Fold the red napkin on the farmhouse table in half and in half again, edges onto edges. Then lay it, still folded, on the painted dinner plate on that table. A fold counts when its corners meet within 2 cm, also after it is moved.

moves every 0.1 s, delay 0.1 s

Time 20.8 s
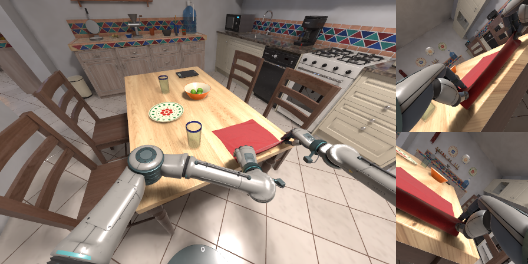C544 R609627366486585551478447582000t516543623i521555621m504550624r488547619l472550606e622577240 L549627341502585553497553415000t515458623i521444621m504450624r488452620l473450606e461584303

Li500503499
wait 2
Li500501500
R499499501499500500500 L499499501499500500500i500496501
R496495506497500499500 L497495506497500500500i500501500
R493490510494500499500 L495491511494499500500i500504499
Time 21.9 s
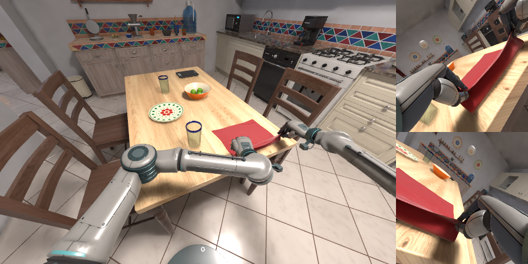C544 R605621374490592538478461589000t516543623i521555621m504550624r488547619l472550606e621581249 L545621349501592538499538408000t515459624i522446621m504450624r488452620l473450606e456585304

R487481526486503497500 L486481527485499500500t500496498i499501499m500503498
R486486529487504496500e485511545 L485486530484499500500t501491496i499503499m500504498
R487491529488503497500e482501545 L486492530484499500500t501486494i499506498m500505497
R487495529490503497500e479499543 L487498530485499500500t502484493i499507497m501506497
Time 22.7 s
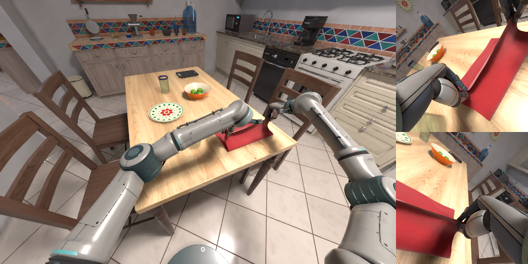C544 R595618397498599510484490598000t516543623i521555621m504550624r488547619l472550606e605586284 L534618372500600500502500400000t515458623i521446621m504451624r488452620l473450606e458584304

R491517522 L490518523
R491517522 L490518522
R491517522 L490519521
R492516520 L491517519
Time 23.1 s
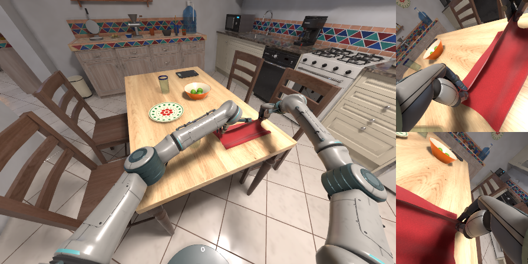C544 R590625406498599510484490598000t516543623i521555621m504550624r488547619l472550606e596588292 L530625382500600500502500400000t515458623i521446621m504451624r488452620l473450606e460587303

R494515516 L493515517
R495513513 L495514513
R496510511 L496512510
R497508508 L497508508
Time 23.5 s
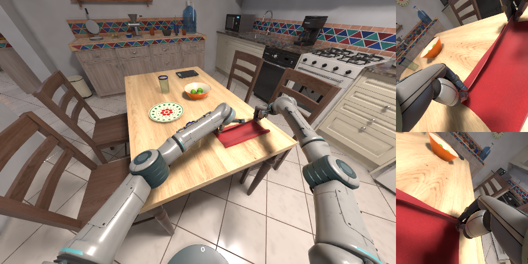C544 R588631412498599510484490598000t516543623i521555621m504550624r488547619l472550606e587588298 L527631388500600500502500400000t515458623i521446621m504451624r488452620l473450606e463589302

R498505505 L498505505
L499503502500500500500
R501500501
hold
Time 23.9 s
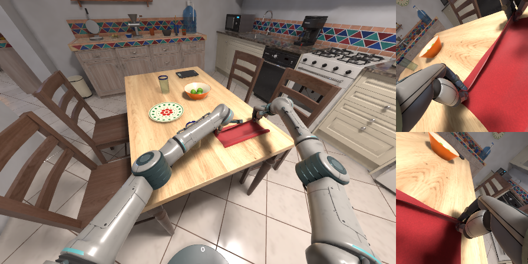C544 R587633414498599510484490598000t516543623i521555621m504550624r488547619l472550606e585588300 L527633389500600500502500400000t515458623i521446621m504451624r488452620l473450606e464589302

hold
R500499502502500500500r500501500l501500500 L499500503502500500500i500508498m500505498
R500499504504501500500t500508496i500496499m500498498r500504500l500503501 L499499505503500500500t501492496i500504499m500500498r500496500l499496501
R499499505504501501500t499495499i500505501m500508500r500512501l499510502 L499499505504500500500t500505499i500495502m500490500r499486502l499489502
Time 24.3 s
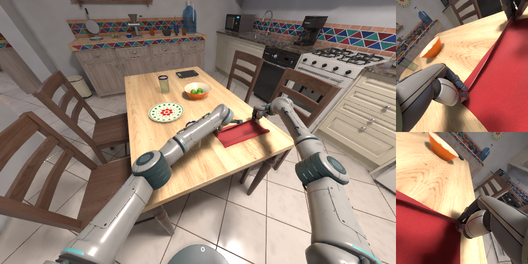C544 R587632415498599513484487598000t516543623i521555621m504550624r488549619l472550606e585588300 L526633390500600502502502400000t515458623i521446621m504451623r488451620l472450606e464589302

R499499505504500501500i500502501m500507499r500509500l500509502 L499499505504500500500t500504499i500497501m500493499r500491500l500491501
R499498505505500501500t499483500i499512502m500515500r500512500l500516501 L499499505504500500500t500515500i500486502m500484500r500484501l500486501
R498498506505500501500t500493500i500503500m500506499r500504499l501505500 L499498506504500500500t500507500i500495501m500494500r500495499l501496500
R498498506505500501500t500488500i500510501m500512499r500512500l501507500 L499498506504500500500t500512500i500489501m500488500r501494499l500490500
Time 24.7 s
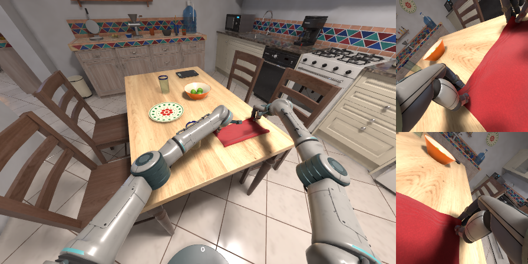C544 R587632417497598520485480597017t515532622i521564623m504563623r488561620l472565608e585589299 L526632393500600508502508400017t515468622i521436623m504437623r487436621l472436608e463590302

R497499506504500501500t500496500i500503500m500504499r500506500l500505500 L498499507504500500500t500504500i500497500m500496500r500497499l500495500
R498498506504500500500t500491500i500509500m500509500r500510500l500510500 L498499507504500500500t500508500i500492500m500492500r500492499l500491500
R498498507505500501500t500496500i500504500m500504500r500505500l500507500 L498499506504500500500t500504500i500497500m500497500r500494500l500495500
R498498506505500501500t500493500i500507500m500507500r500507500l500507499 L499498506504500500500t500507500i500494500m500494500r500492500l500493499
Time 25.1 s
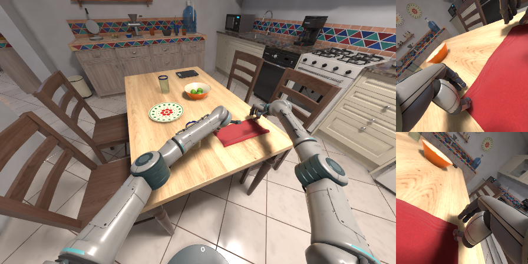C544 R586631420496596527485473595031t515524622i521571623m504571623r487571620l472573608e585590300 L525631396500599514502514401031t515475622i521429623m504429623r487429619l472427608e463590302

R498497505504500501500i500505500l500505499 L499497505503500500500r500495500
R499494503503500500500t500494500i500506500m500505500r500505500l500505499 L499494503502500500500t500506500i500494500m500494500r500494500l500494499
R499490501e501501499 L499490501l500497500e501499501
R500484499 L500484500
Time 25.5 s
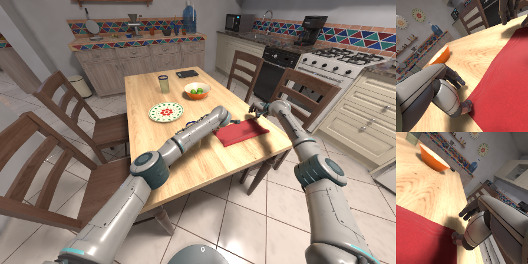C544 R585628422495595531485469594043t515519622i521577623m504577623r487577620l472579607e585590299 L525629398500599517502517402043t515481622i521423623m504423623r487423620l472421607e463590302

R500482498499498500500t500496500i500503500m500503500r500504500l500503499 L502481498501500500500t500504500i500497500m500497500r500497500l500497499
R500484494499494500500t500497500m500503500r500503500 L504483495505500500500i500497500r500497500
R499489490499491499500 L507488491508501500500
R500495487499488499500l501500500 L509492487511501500500
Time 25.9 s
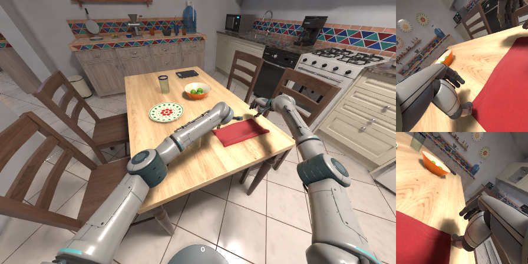C544 R585622420494595529478470593049t515515622i521580623m504580623r487580620l472581606e587588298 L527622396500597524501524403049t515485622i521420623m503421623r487420620l472418606e459589303

R499498485498485499500l501499501 L511495485513501500500
R499499484498484499500 L512497484513501500500
R499498484498484499500l500501500e503495499 L512497484513502500500e490509499
R499499484498484499500e502491500 L512496484513502500500
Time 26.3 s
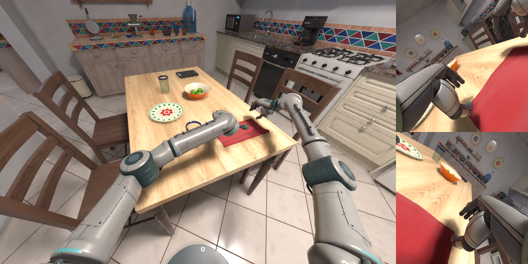C544 R584621413489596524456473586050t515515622i521580623m504580623r487580620l473581607e589588297 L532620389501590543499543410050t515485622i521420623m503420623r487419620l472418606e453592304

R499498484498485499500e500493502 L511497485513501500500
R500499487498488500500 L509498488511501500500
R500500491498491500500 L507499491507501500500
R499500496 L504499495503501500500
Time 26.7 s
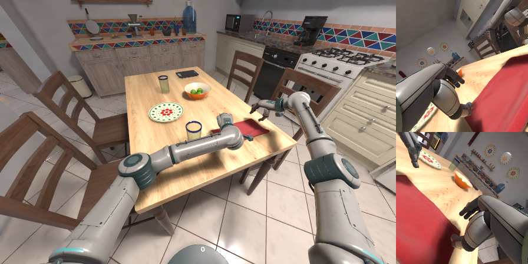C544 R584621407485597519441476577050t515515622i521580623m504580623r487580620l473582606e588585298 L535618385502582557498557418050t515485622i521420623m503420623r487419620l472418606e452594304

R499500499500499500500
hold
R500500500
hold
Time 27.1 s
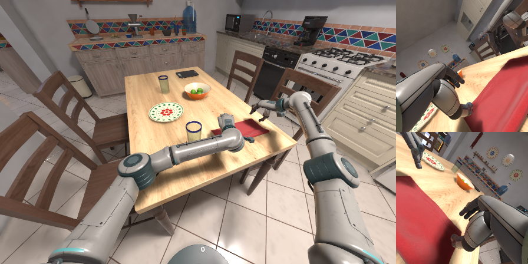C544 R584621406485597519440476576050t515515622i521580623m504580623r487580620l473582606e588585298 L536618384502582557497557418050t515485622i521420623m503420623r487419620l472418606e452594304

hold
R500504500 L501504501
R500509500 L502509501
R501516500 L503516501
R501520501 L503519501
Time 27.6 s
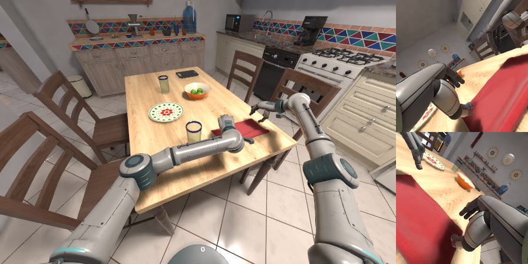C544 R584624406485597519440476576050t515515622i521580623m504580623r487580620l473582606e588587298 L537622384502582557497557418050t515485622i521420623m503420623r487419620l472418606e453595303

R500520501 L503519501
R500517500 L502518500e504510497
R500513500 L501514500e502509497
R500509500 L501509500e502506498
